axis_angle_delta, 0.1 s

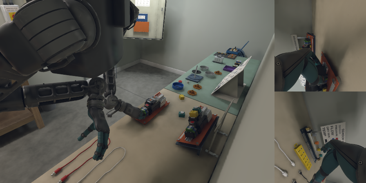R 33 -193 214, -34 -61 -72, 89 -45 -4, 96, tips 15 -12 123, 21 106 124, 4 106 125, -13 107 122. L 129 245 36, 36 72 -59, -90 45 0, 24, tips 12 -20 124, 15 -75 125, 7 -45 62, -10 -43 56. Base. Camera 284 -536 687, -19 84 -51, 97 24 2

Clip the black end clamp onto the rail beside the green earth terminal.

right position: 0.0 0.0 0.0; thumb: 0.0 0.0 0.0; index: 0.0 0.0 0.0; ring: 0.0 0.0 0.0
left position: 0.1 0.0 0.1; rotation: -0.14 -0.99 -0.08 0.2; gripper: 2.5; thumb: -0.1 0.2 0.0; index: -0.1 -0.3 0.0; middle: 0.0 0.0 0.1; ring: 0.0 0.0 0.0
base: 0.0 0.0 0.0
